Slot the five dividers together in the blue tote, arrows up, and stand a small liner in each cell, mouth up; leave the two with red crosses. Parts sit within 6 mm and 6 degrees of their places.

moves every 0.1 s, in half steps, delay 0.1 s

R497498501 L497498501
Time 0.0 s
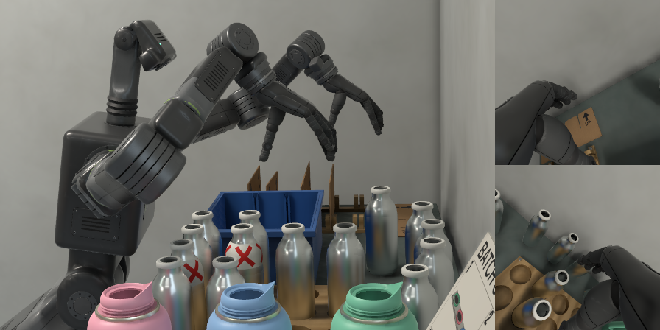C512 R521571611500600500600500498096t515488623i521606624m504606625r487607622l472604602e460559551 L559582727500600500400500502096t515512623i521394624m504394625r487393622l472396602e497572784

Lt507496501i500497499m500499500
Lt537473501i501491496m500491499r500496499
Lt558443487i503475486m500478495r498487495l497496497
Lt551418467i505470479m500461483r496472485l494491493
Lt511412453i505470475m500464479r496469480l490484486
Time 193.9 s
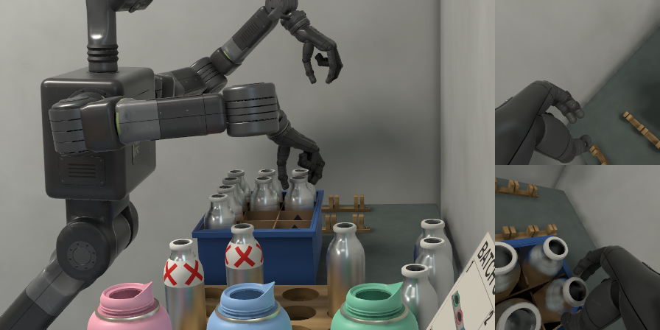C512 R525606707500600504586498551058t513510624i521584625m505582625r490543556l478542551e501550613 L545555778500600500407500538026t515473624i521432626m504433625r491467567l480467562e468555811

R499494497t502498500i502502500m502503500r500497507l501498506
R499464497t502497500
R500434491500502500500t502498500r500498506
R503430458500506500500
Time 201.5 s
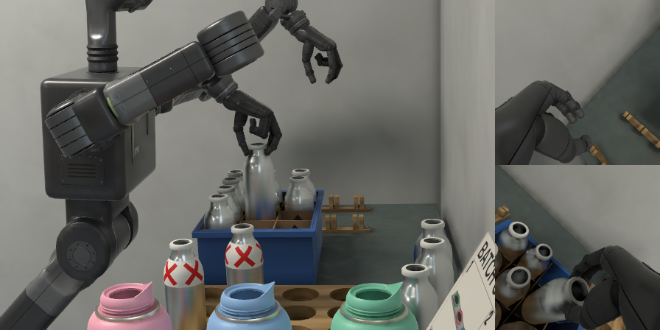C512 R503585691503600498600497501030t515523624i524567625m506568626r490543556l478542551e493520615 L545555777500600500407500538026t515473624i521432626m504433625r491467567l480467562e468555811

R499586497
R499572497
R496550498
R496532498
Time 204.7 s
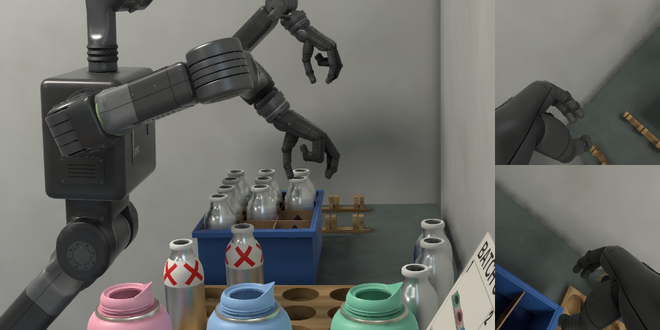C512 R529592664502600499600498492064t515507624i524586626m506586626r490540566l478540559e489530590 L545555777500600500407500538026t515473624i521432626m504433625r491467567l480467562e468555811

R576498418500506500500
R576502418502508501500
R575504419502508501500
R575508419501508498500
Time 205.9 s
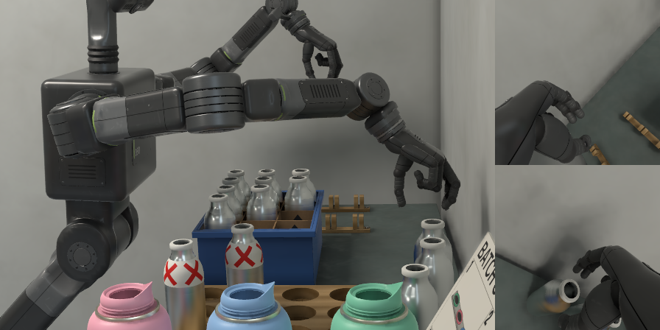C512 R579596612499600500597501476064t515507624i524586626m506586626r490540566l478539560e486542579 L545555777500600500407500538026t515473624i521432626m504433625r491467567l480467562e468556811

hold
R498496499
hold
R498502499t500503500i500498500m501497500
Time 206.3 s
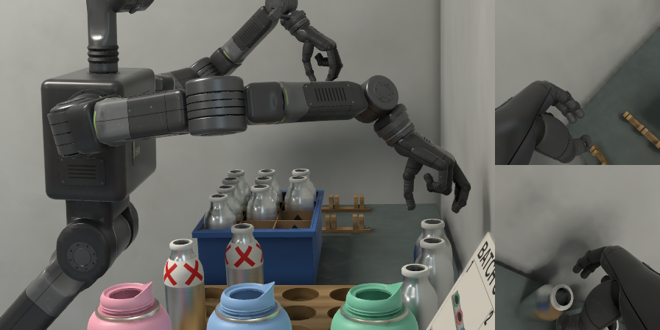C512 R582597610500600500597500475064t515507624i524586626m506586626r490540566l478539560e487543580 L545555778500600500407501538026t515473624i521432626m504433625r491467567l480467562e468556811

R498522499t500505500i500496500m501495500
R496542498t500505500i500496500m500495500
R496550498t500505500i500496500m500495500
R498546499500502500500t500504500i500495500m500494500
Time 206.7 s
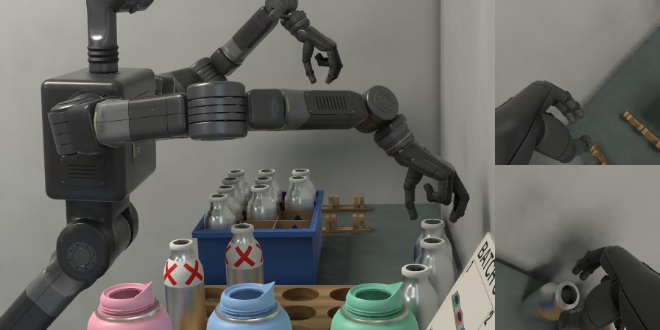C512 R582601610500600500597500475056t515511624i524583626m507582626r490540566l478539560e487545580 L545555778500600500407500538026t515473624i521432626m504433625r491467567l480467562e468556811

R498528499t500504500i500495500m500494500
Rt500504500i500495500m500494500
Rt500504500i500495500m500494500
R496496498t500504500i500495500m500494500
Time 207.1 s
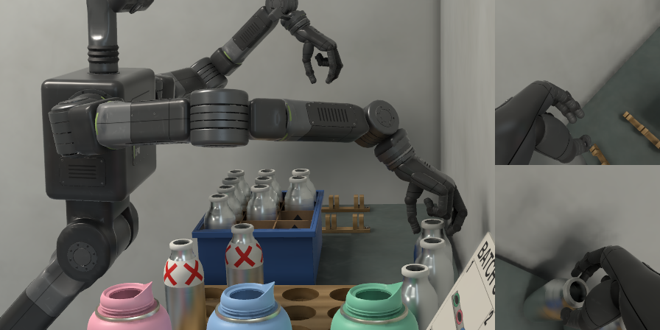C512 R582608610500600500597500474045t515516624i524577626m506575626r490540566l478539560e488548580 L545555778500600500407500538026t515473624i521432626m504433625r491467567l480467562e468556811

Rt500504500i500494500m500494500
Rt500504500i500494500m500494500
Rt500504500i500494500m500494500
Rt500499500i500494500m500499500
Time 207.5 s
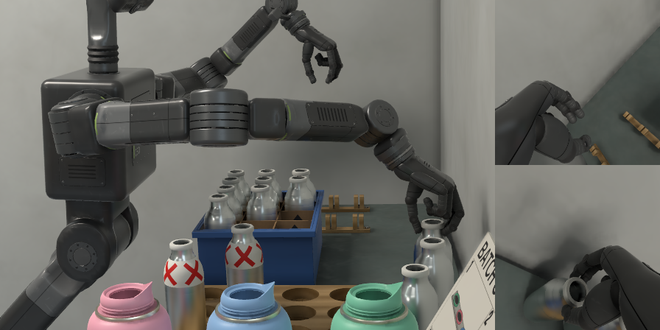C512 R582608610500600500597500474034t515520625i524569626m506568626r490540566l478539560e488548580 L545555778500600500407500538026t515473624i521432626m504433625r491467567l480467562e468556811

Ri500494500m500500499
R498500499t500506499i500498499m500496498
Rt500513498i499497499m500494498r500500498l501501498
Rt501515498r500500497
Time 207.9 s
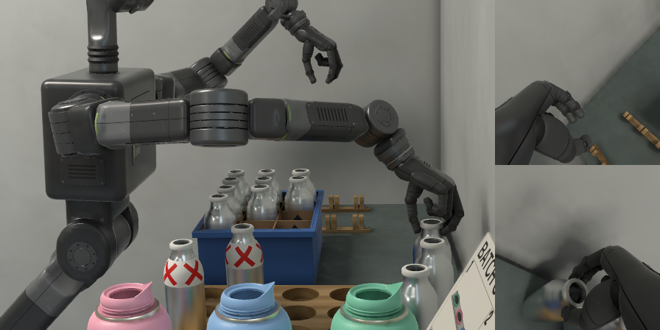C512 R582608610500600500597500474032t515519624i524566626m506566625r490540566l478539560e488548580 L545555778500600500407500538026t515473624i521432626m504433625r491467567l480467562e468556811

R496492500t501512498i499496499m500494499l501501497
R490466507m499494498r500500497
R483436519i499494498m499493497r500500497l500500498
R466424542500498500500t500512498m499492497l500500498
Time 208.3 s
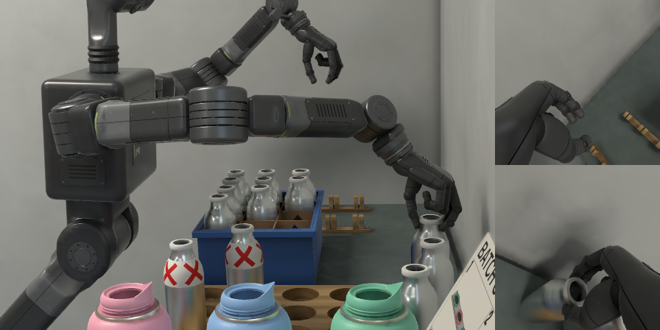C512 R581606611500600500597500474031t516521624i524567626m507566626r490540563l479540557e487547580 L545555777500600500407500538026t515473624i521432626m504433625r491467567l480467562e468556811

R448430564500496500500t500513497i499493498m500492497r500500497l500500498
R437436577500494500500t500515497l500501498
R437440577r500501497l500501498
R439440580500496500500m500492497r500501497l500501498
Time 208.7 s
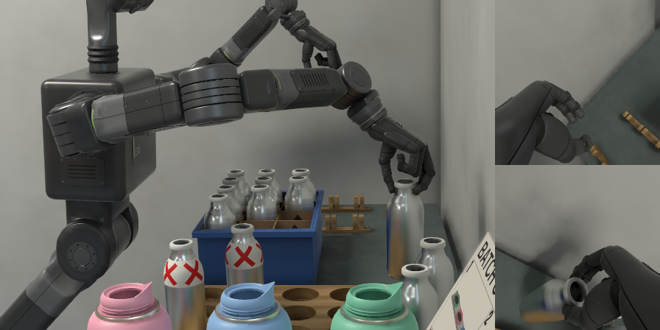C512 R572591623500600500597500477030t516521624i523567625m506566625r490540560l479540554e485538579 L545555778500600500407500538026t515473624i521432626m504433625r491467567l480467562e468556811

R439440580500496500500l500501498e499454522
R437442577501496503500e498454523
R437442579501496503500r500501499l500501499
R437446579499496502500
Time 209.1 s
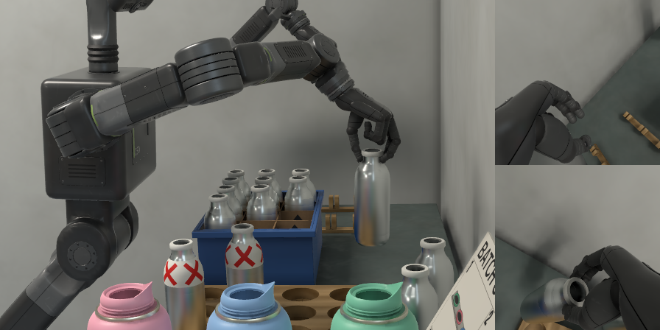C512 R558578642500600500598500480030t515521624i523567625m506566625r490541557l478542552e484529583 L545555778500600500407500538026t515473624i521432626m504433625r491467567l480467562e468555811

R437446579500496500500
R436454581502496501500r499501499
R434462585502494501500
R431468588
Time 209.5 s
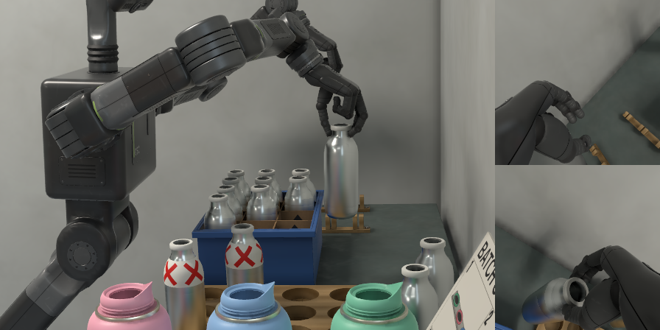C512 R544568660500600500598500483030t515521624i523567625m506566625r490542556l478542551e485521591 L545555778500600500407500538026t515473624i521432626m504433625r491467567l480467562e468555811

R432474586500496500500
R431476588500496500500
R432482584499494502500
R447502566
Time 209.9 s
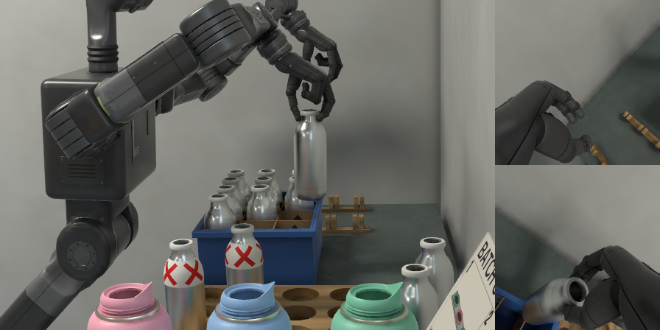C512 R530563679500600500599500486030t515521624i523567625m506566625r490543556l478542551e487515603 L545555778500600500407500538026t515473624i521432626m504433625r491467567l480467562e468555811

R464522541e506494540
R481520518
hold
hold
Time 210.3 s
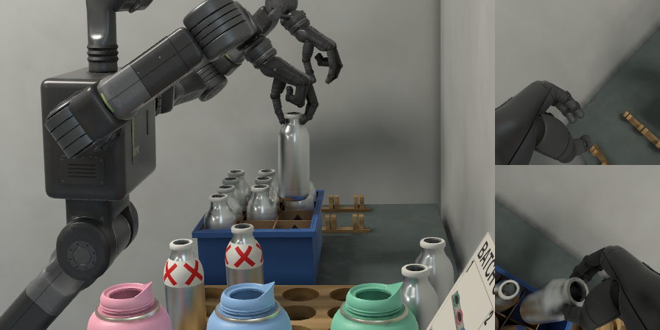C512 R524566688500600499599500487030t515521624i523567625m506566625r490543556l478542551e488512612 L545555778500600500407500538026t515473624i521432626m504433625r491467567l480467562e468555811

hold
R494516499497500497500
R492538499496500494500
R495548498
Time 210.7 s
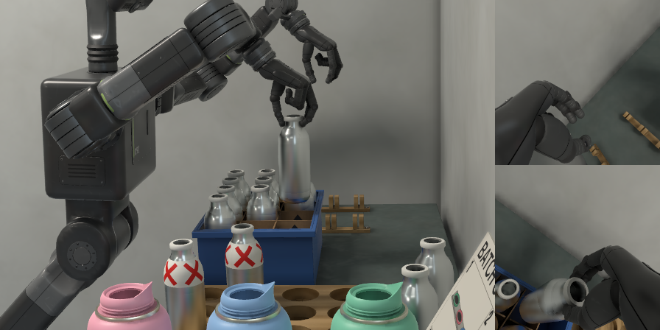C512 R523569688501600498599499487030t515521624i523567625m506566625r490543556l478542551e488513612 L545555777500600500407500538026t515473624i521432626m504433625r491467567l480467562e468555811

R497548497499500497500
R497558497
R496568498
R496584498
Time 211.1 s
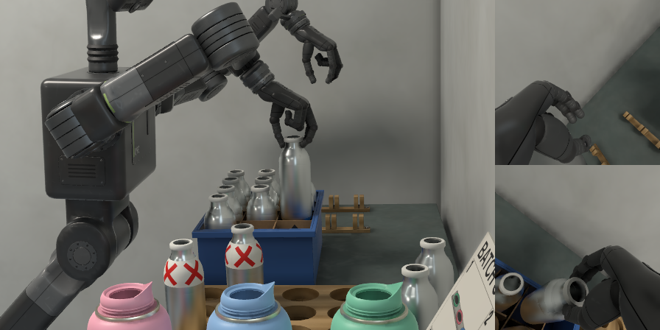C512 R523579687503600497599497487030t515521624i523567625m506566625r490543556l478542551e491517613 L545555778500600500407500538026t515473624i521432626m504433625r491467567l480467562e468555811

R498590499
R498586499
R499570497
R497550497
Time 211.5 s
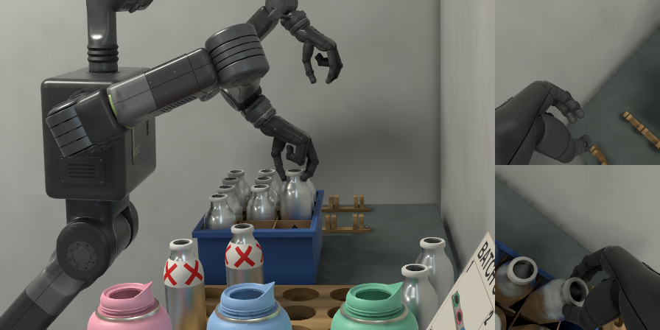C512 R523600688503600497599497487030t515521624i523567625m506566625r490543556l478542551e496526616 L545555778500600500407500538026t515473624i521432626m504433625r491467567l480467562e468555811

R496530498
R496514498
R498502499
hold
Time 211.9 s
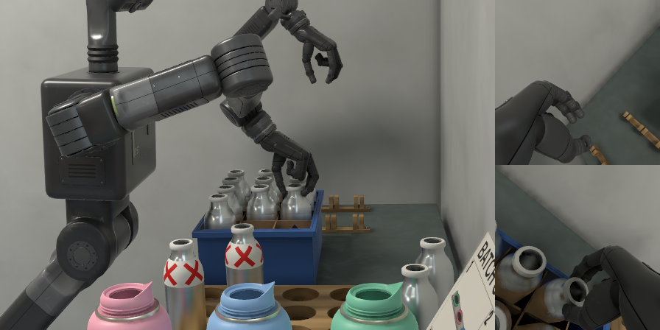C512 R523606687503600497599497487030t515521624i523567625m506566625r490543556l478542551e497531617 L545555778500600500407500538026t515473624i521432626m504433625r491467567l480467562e468555811

hold
Rt497493500i500503500m500503500r500501500
Rt496488499i500505500m501503499
Ri499505500m501503499
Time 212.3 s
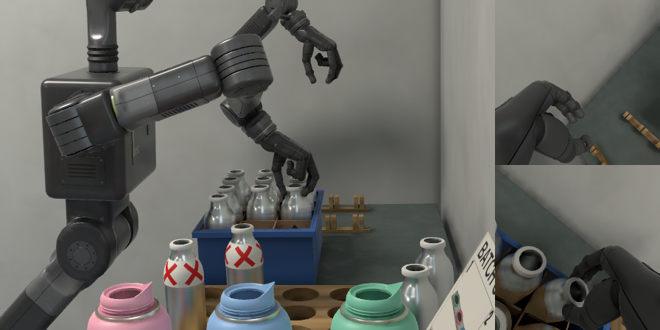C512 R523606688503600497599497487034t514519624i523568625m506567625r490543556l478542551e497531617 L545555778500600500407500538026t515473624i521432626m504433625r491467567l480467562e468555811

R497498497t498489499i499505500m501503499
Rt499496500i500506500m500505500
Rt500500501i501506501m500505501
Ri500506500m499506501
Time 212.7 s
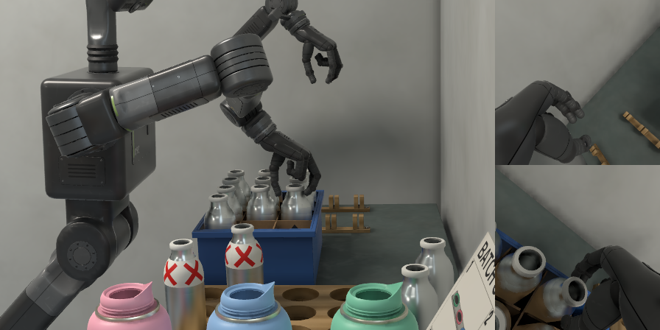C512 R523606687503600497599497487051t511507623i523575625m507572625r490543556l478542551e497531617 L545555778500600500407500538026t515473624i521432626m504433625r491467567l480467562e468555811

Ri499506500m498505501
R498498499t500501500m498505500
Ri499504500m498505500
Ri499503500m499505500
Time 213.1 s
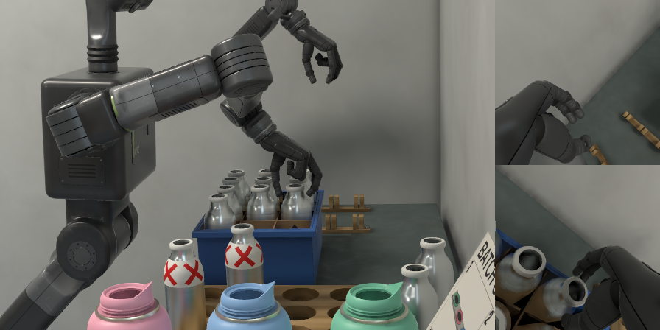C512 R523606687503600497599497487055t512510624i522582626m505578625r490543556l478542551e497531617 L545555778500600500407500538026t515473624i521432626m504433625r491467567l480467562e468555811

Rm499505500
R499492497t503499500i502502500m502505500r500498507l501497506
R499466497t503497500i502502500m502504500
R501438494r500498506
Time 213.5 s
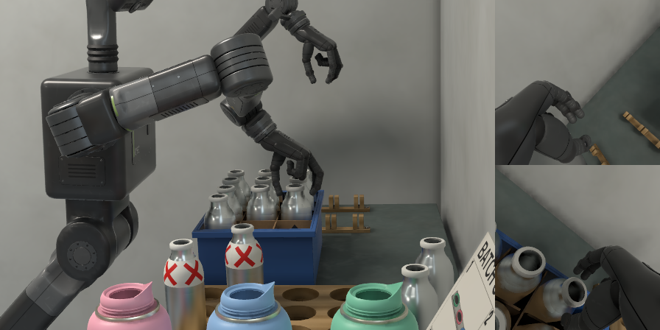C512 R523605687503600497599497487060t513509624i522585626m505584625r490542559l478540554e497530617 L545555778500600500407500538026t515473624i521432626m504433625r491467567l480467562e468555811

R512432468500502500500r500500502
R527446440500504500500m500501500r500500502l500500502
R539468417502506501500r500500502
R543484407502506501500r500500502
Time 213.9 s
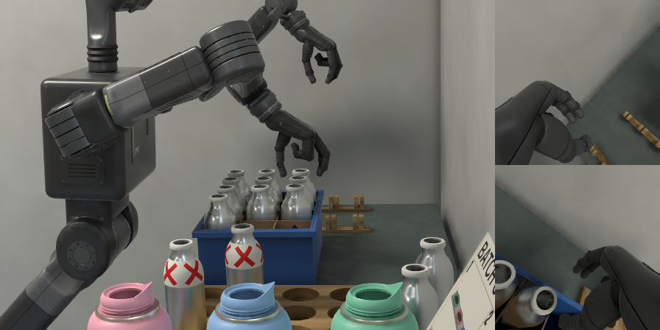C512 R527593679503600498599497485064t514507624i523586626m506586625r490541564l478539558e494524609 L545555778500600500407501538026t515473624i521432626m504433625r491467567l480467562e468555811

R545492402500506500500l501500501
R545494404500506500500r500499501e472504431
R546492406500506500500e469502436
R546492405500508500500
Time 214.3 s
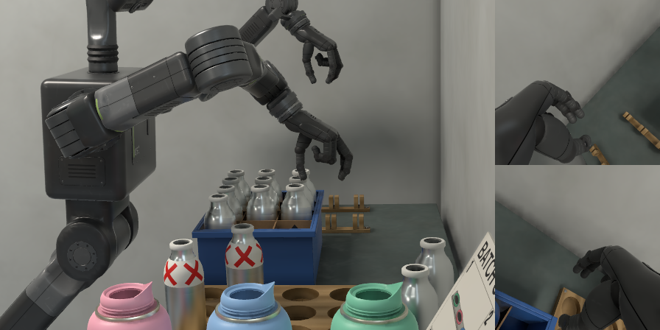C512 R537592659502600498598498481064t514507624i523586626m506586625r490540565l479539559e488525593 L545555777500600500407500538026t515473624i521432626m504433625r491467567l480467562e468555811

R545492402500508500500
R545494404502506501500
R545496404502506501500
R545500402500508500500
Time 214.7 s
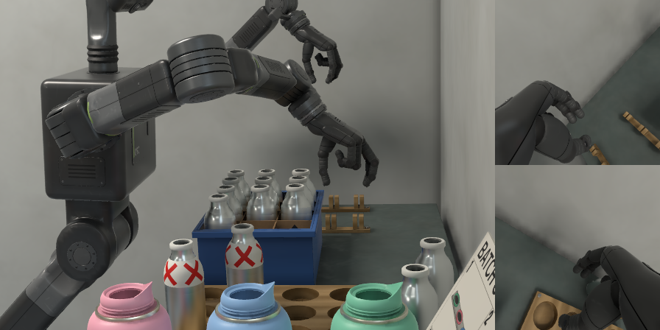C512 R546591641501600499597498476064t514507624i523586626m506586625r490540566l479539559e482528580 L545555777500600500407500538026t515473624i521432626m504433625r491467567l480467562e468555811

R545504404500508500500
R545508404500508500500
R544508406500506500500
R544508406501506498500
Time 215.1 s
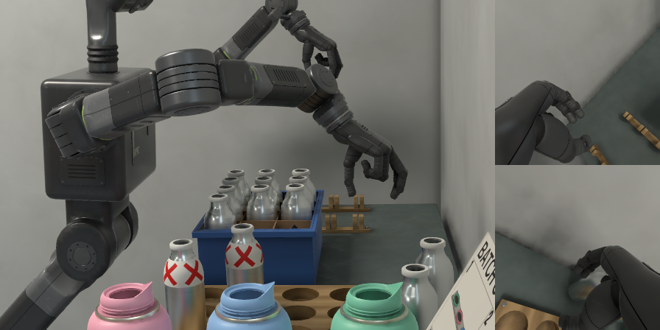C512 R557592618500600499596500471064t514507624i523586626m506586625r490540566l479539559e477532572 L545555778500600500407500538026t515473624i521432626m504433625r491467567l480467562e468555811

R545508404501508498500e489514484
R545510404500508500500e495512491
R544510406500506500500
R543508407501506498500
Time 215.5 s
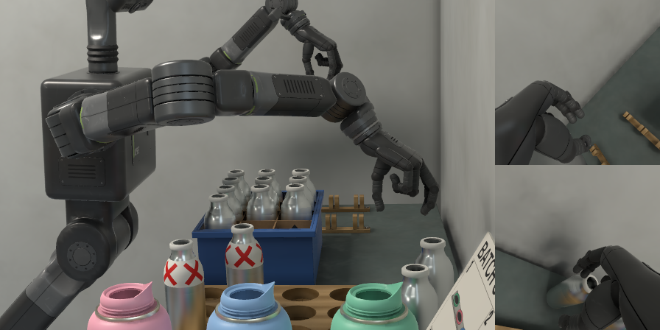C512 R566594601500600499594500466064t514507624i523586626m506586625r490540566l479539559e475536569 L545555777500600500407500538026t515473624i521432626m504433625r491467567l480467562e468555811

R538506418501506498500
R527504438500506500500
R515502467
R503498488
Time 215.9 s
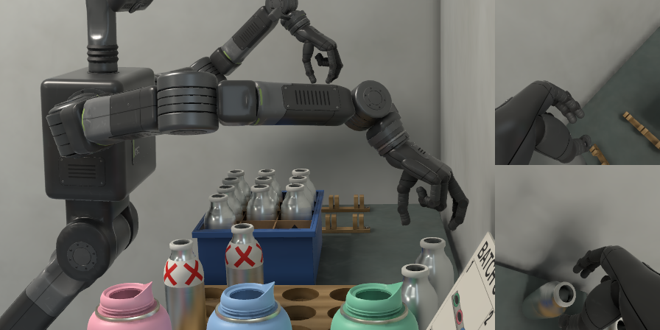C512 R575597583499600500593501462064t514507624i523586626m506586625r490540566l479539559e476540569 L545555777500600500407500538026t515473624i521432626m504433625r491467567l480467562e468555811

hold
hold
R501522498t501504500i500498500m500497500
R503544499t501506500i500496500m500495500
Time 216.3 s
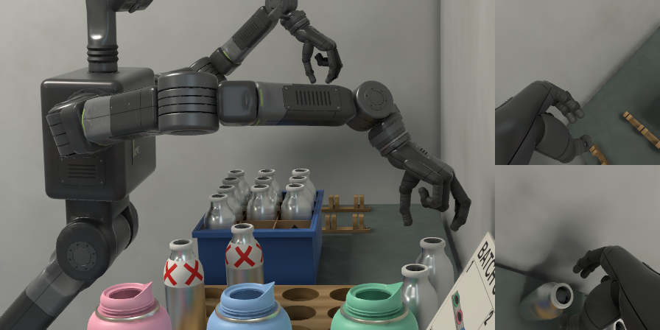C512 R575597582500600500593500462064t515507624i523586626m506586625r490540566l479539559e477540569 L545555778500600500407500538026t515473624i521432626m504433625r491467567l480467562e468555811

R501556498m500495500
R500548500t500505500i500496500m500495500
R498528499t500504500i500496500m500495500
Rt500504500i500495500m500495500
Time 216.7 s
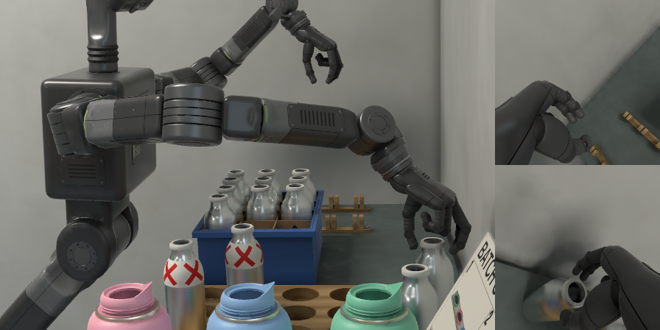C512 R576607582499600500592500462053t515513624i523582626m506581625r490540566l479539559e478545569 L545555777500600500407500538026t515473624i521432626m504433625r491467567l480467562e468555811

Rt500504500i500495500m500495500
Rt500504500i500495500m500495500
R498496499t500504500i500495500m500495500
Rt500503500i500494500m500495500
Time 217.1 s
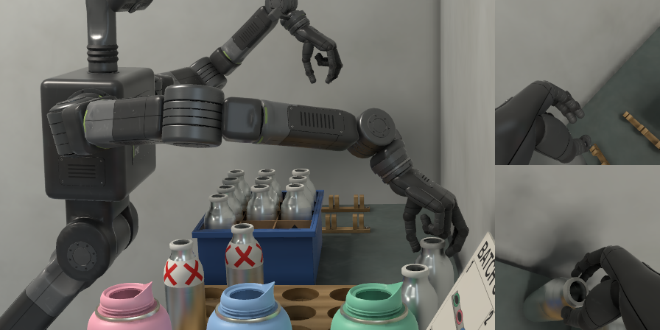C512 R576608582500600500592500462043t515518624i523576626m506575625r490540566l479539559e478545569 L545555777500600500407500538026t515473624i521432626m504433625r491467567l480467562e468555811

R498498499t500504500i500494500m500495500
Ri500494500m500495500
Rt500504500i500494500m500495500
Rt500499500i500499500m500494500
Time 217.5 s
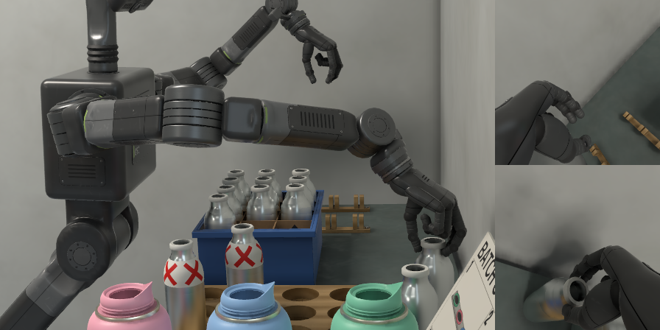C512 R576608582500600500592500462033t515520624i523569626m506568626r490540566l479539559e478545569 L545555777500600500407500538026t515473624i521432626m504433625r491467567l480467562e468555811

Rt500505499i500497499m500498499
Rt501512498i500495498m500497498r500501498l500500498
R496494500t501515497i500494498m500497498r500500497
R490468507m500496498l501500497
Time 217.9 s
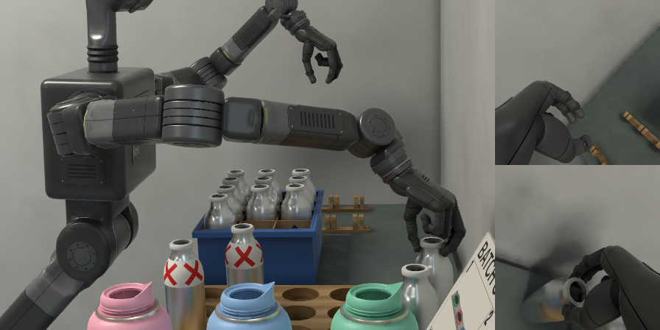C512 R576608582500600500592500462031t515521624i524568625m506567625r490540565l479539559e478545569 L545555777500600500407500538026t515473624i521432626m504433625r491467567l480467562e468555811

R482440516i499492499m500494498r500500497
R465432539501502498500t501513497i499491498m500493497r500500497l501501498
R445438561500506500500l500500498e479454493
R435448572500508500500t501514498m499493498r500500497l500500498
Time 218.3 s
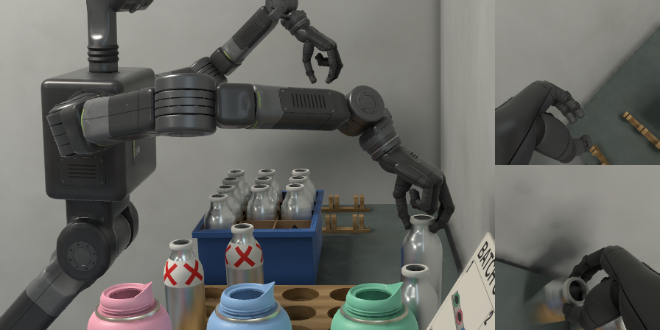C512 R571597589500600500592500461030t515522624i524568626m507567625r490540561l479540556e475540567 L545555777500600500407500538026t515473624i521432626m504433625r491467567l480467562e468555811

R435450574500508500500t501514497l500500498
R435454574502506501500
R435454574501506503500i498492498r500501498l500501498
R434454576501506503500
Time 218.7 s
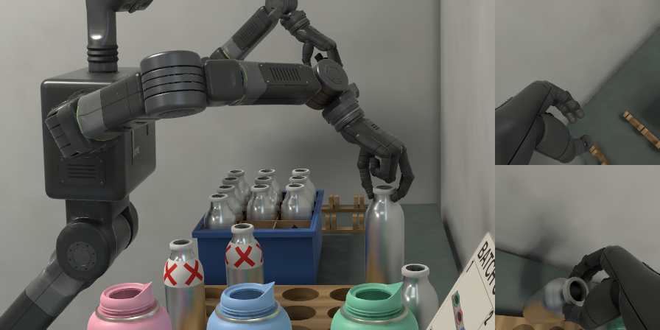C512 R557587604501600500590499456030t515522624i524567626m506567625r490540559l479540553e471532567 L545555778500600500407500538026t515473624i521432626m504433625r491467567l480467562e468555811

R434452576500506500500
R435452574500506500500r500501499l500501499
R434452576501506503500e503456528
R434454576501506503500e506454536
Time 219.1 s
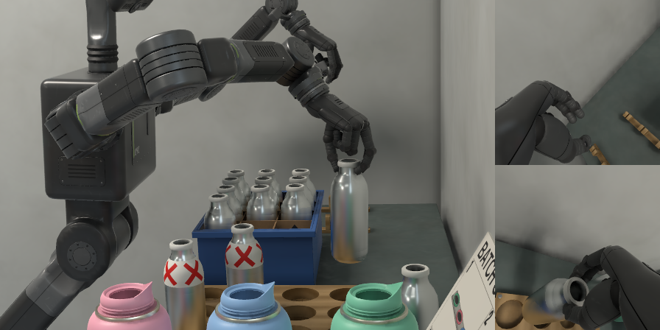C512 R543578620501600500588499452030t515522624i523568626m506567625r490541557l478541552e471525570 L545555778500600500407500538026t515473624i521432626m504433625r491467567l480467562e468555811

R434454576500506500500r499501499l500501499e509458539
R434458576500508500500e511458544
R431462577501508503500e511456549
R430470579501506503500e513458556
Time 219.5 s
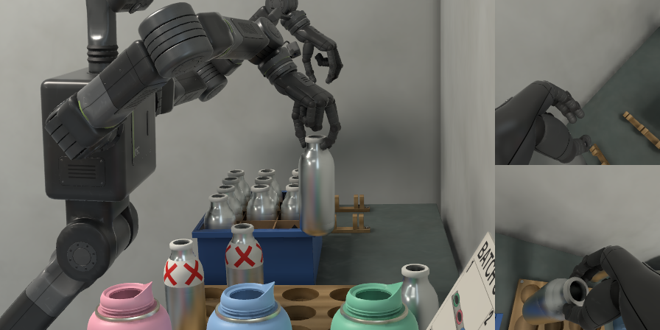C512 R531570635501600500585499448030t515522624i523568626m506567625r490542556l478542551e472515578 L545555778500600500407500538026t515473624i521432626m504433625r491467567l480467562e468555811

R430476579500506500500e513458560
R430478580500506500500e511458568
R430478580502506501500
R430482579501508503500
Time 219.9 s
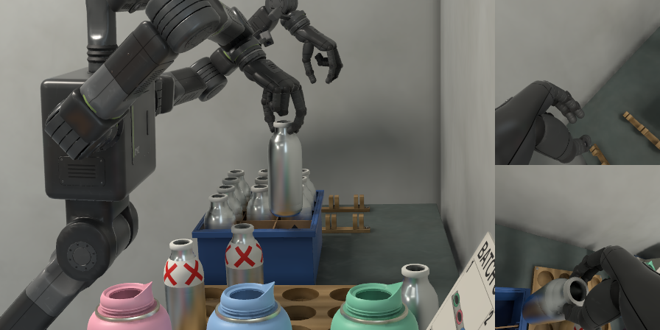C512 R515564654501600500582499443030t515522624i523568626m506567625r490542556l478542551e475506591 L545555778500600500407500538026t515473624i521432626m504433625r491467567l480467562e468555811

R432486575499508502500
R446506557
R466522537502502501500
R485520515
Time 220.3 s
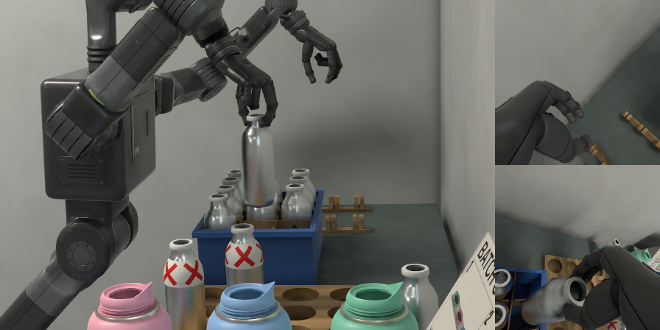C512 R503563668501600499580499440030t515522624i523568626m506567625r490542556l478542551e477500606 L545555778500600500407500538026t515473624i521432626m504433625r491467567l480467562e468555811

hold
hold
R499498497
R498500499
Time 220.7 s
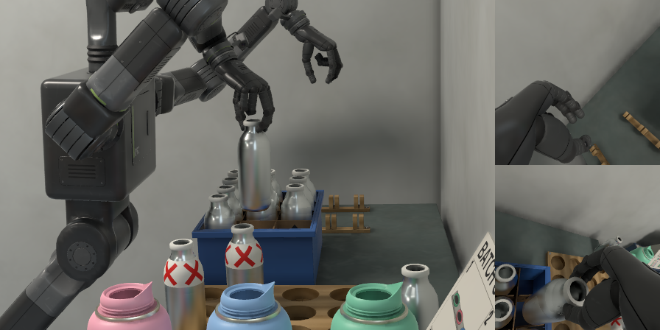C512 R501566670500600500580500440030t515522624i523568626m506567625r490542556l478542551e478501608 L545555777500600500407500538026t515473624i521432626m504433625r491467567l480467562e468555811

R493518501497500497500
R489536504496500494500
R492546503e512506527
R496548500
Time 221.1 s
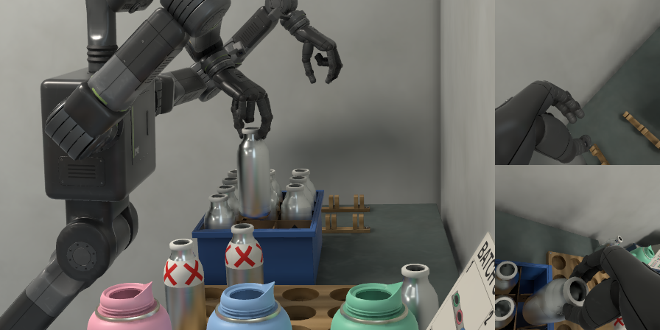C512 R500572671503600498580497440030t515522624i523568626m506567625r490542556l478542551e479501611 L545555778500600500407501538026t515473624i521432626m504433625r491467567l480467562e468555811

R499558497500500500500
R499568497
R499582497
R499592497
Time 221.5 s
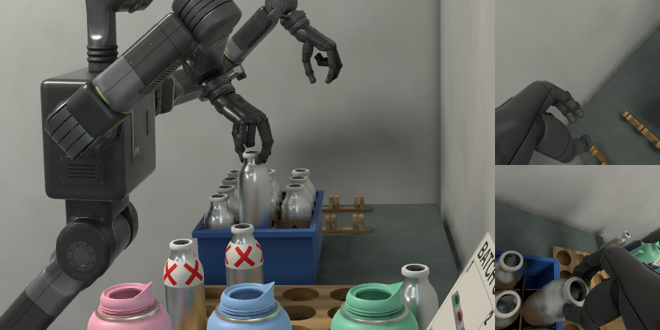C512 R500583671503600498580497440030t515522624i523568626m506567625r490542556l478542551e484505615 L545555778500600500407500538026t515473624i521432626m504433625r491467567l480467562e468555811

R499586497
R498570499e523532532
R496550498
R496532498
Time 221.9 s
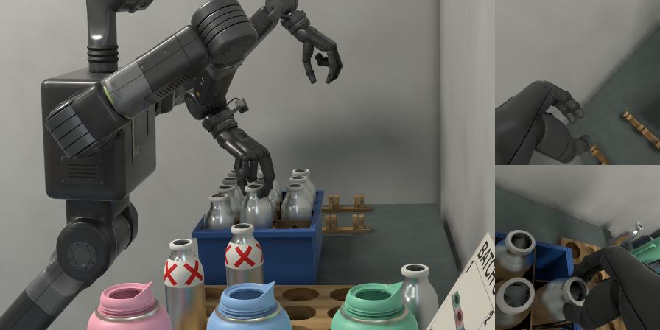C512 R500603671503600498580497440030t515522624i523568626m506567625r490542556l478542551e490514621 L545555778500600500407500538026t515473624i521432626m504433625r491467567l480467562e468555811

R499514497
R499502497
hold
hold
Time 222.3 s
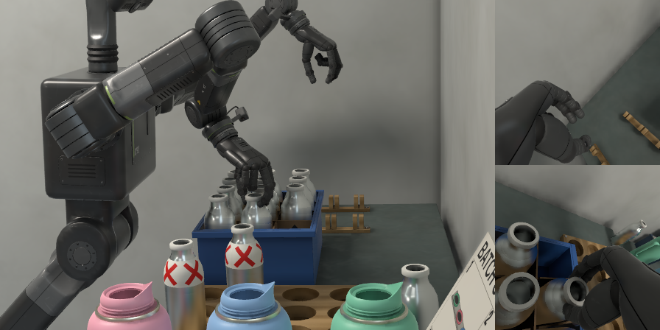C512 R500606671503600498580497440030t515522624i523568626m506567625r490542556l478542551e492516623 L545555778500600500407500538026t515473624i521432626m504433625r491467567l480467562e468555811

Rt497487500i500505501m500504500r500501500
Rt497488500m501503500
Rt498488499i499505500m501503499
Rt498491500i499504500m500504500
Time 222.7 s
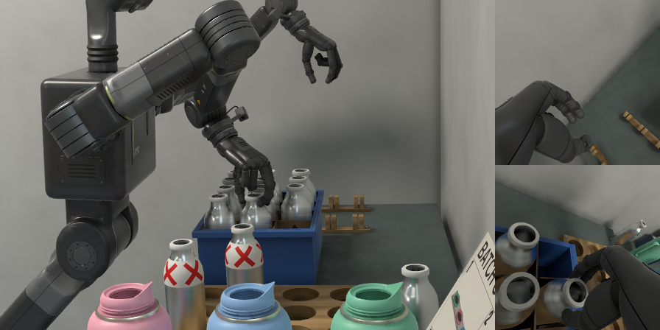C512 R500606671503600498580497440040t513515624i523570626m506569625r490543556l478542551e492516623 L545555778500600500407500538026t515473624i521432626m504433625r491467567l480467562e468555811

Rt499497500i498504500m499504500
R499500497t499500501i499504500m498505501
Rt500502500i499504499m498505500
Ri499504499m499505500
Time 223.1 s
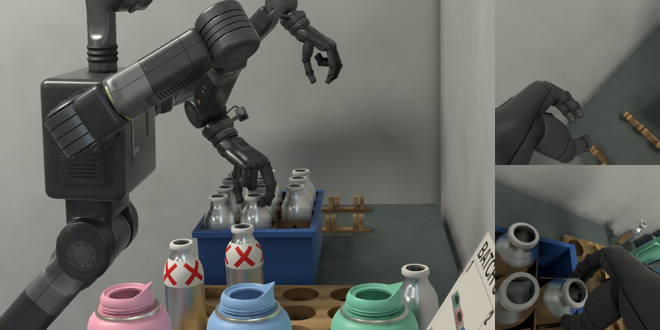C512 R500606671503600498580497440051t512508624i522575626m505573625r490543556l478542551e492516623 L545555778500600500407500538026t515473624i521432626m504433625r491467567l480467562e468555811

Rt500501500i499504500m499505500
Ri500506500m500505500
Ri500505500m500505500
Rm500505500
